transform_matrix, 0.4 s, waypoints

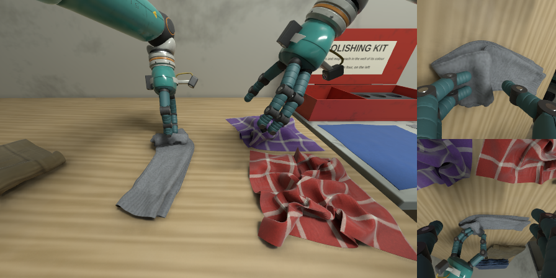R 484 -100 945, 0 50 -86, -100 -1 0, 125, tips 0 -72 145, 12 70 147, -12 70 146. L 528 98 868, -44 -8 -89, -88 -17 45, 42, tips 0 30 145, 12 -29 147, -12 -29 147. Base. Head 0 33. Camera 197 0 1055, 84 0 -54, 0 -100 0
right matrix: 0.006 -1.000 -0.005 0.484 -0.864 -0.008 0.503 -0.100 -0.503 0.001 -0.864 0.945; gripper: 0.125; thumb: 0.000 -0.072 0.145; index: 0.012 0.070 0.147; middle: -0.012 0.070 0.146
left matrix: 0.189 -0.878 -0.440 0.528 -0.982 -0.171 -0.079 0.098 -0.006 0.447 -0.894 0.868; gripper: 0.042; thumb: 0.000 0.030 0.145; index: 0.012 -0.029 0.147; middle: -0.012 -0.029 0.147
base: 0.000 0.000 0.000
head: 0.000 0.576

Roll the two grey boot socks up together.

right matrix: 0.006 -1.000 -0.005 0.483 -0.864 -0.008 0.503 -0.100 -0.503 0.001 -0.864 0.945; middle: -0.012 0.071 0.146
left matrix: 0.189 -0.874 -0.448 0.527 -0.982 -0.171 -0.079 0.099 -0.008 0.455 -0.890 0.869; gripper: 0.043; thumb: 0.000 0.031 0.145
